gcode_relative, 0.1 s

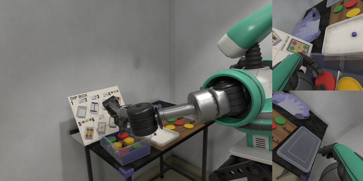R 354 -386 999, 1 0 -100, 100 1 1, 96, tips 15 -12 123, 21 106 124, 4 106 125, -13 107 122, -28 104 102. L 598 276 863, -1 1 -100, -57 82 2, 23, tips 15 -28 124, 24 -66 126, 6 -66 125, -10 -40 66, -21 -39 59. Base. Camera -221 845 1341, 74 -62 -24, -65 -76 -5

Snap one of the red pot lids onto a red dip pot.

T2 G91 G1 X-0.7 Y1.0 Z-1.5
